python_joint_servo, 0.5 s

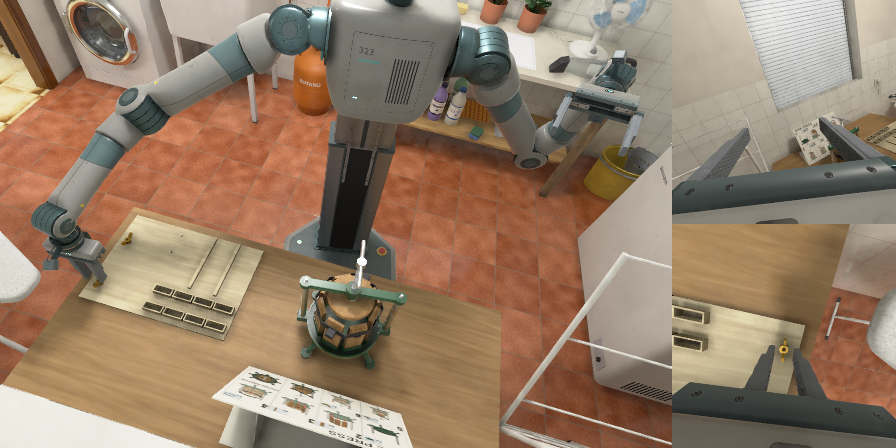R joints 28 60 -34 51 -110 72 -13, 495 -735 53, 1 0 -100, -12 -99 0, 34. L joints -11 37 85 143 -65 82 -16, 322 431 606, 87 -48 -7, -49 -86 -16, 128. Torso joints 883. Base. Camera 1039 -125 1148, -60 4 -80, -7 99 11
right.servo_j([0.489, 1.041, -0.589, 0.897, -1.918, 1.256, -0.222])
right.gripper.move(0.034)
left.servo_j([-0.185, 0.640, 1.484, 2.491, -1.127, 1.437, -0.286])
left.gripper.move(0.128)
torso.move(0.883)
base.move(0.000, 0.000, 0.000)

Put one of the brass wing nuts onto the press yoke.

right.servo_j([0.493, 1.027, -0.593, 0.873, -1.922, 1.245, -0.234])
